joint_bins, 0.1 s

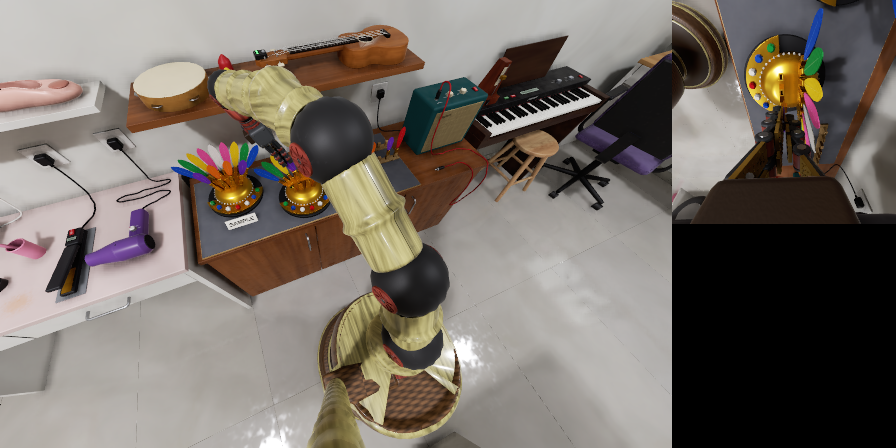R joints -23 22 21 67 -20 77 -67, 665 170 248, 5 -35 -94, 99 10 1, 2. Torso joints 33. Base. Camera 43 174 808, 49 -15 -86, -29 -96 0

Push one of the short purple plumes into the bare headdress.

122 134 126 122 126 134 133 0 128 128 128 128
